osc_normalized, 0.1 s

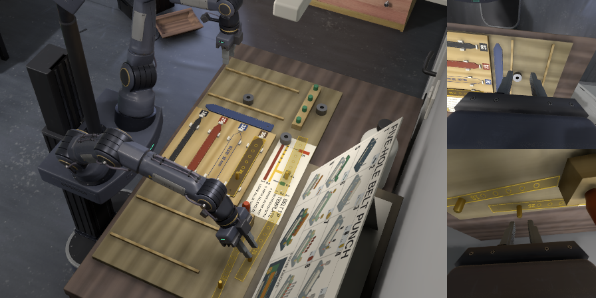R 737 -309 80, 56 -3 -82, 6 100 0, 27. L 385 301 195, 0 -1 -100, 0 100 -1, 37. Base. Camera 1013 -1100 1524, -27 58 -77, 91 42 1

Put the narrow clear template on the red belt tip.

[-0.001, -0.003, -0.025, 0.000, 0.000, 0.000, 0.51, 0.000, 0.000, 0.000, 0.000, 0.000, 0.000, 0.33, 0.000, 0.000, 0.000]
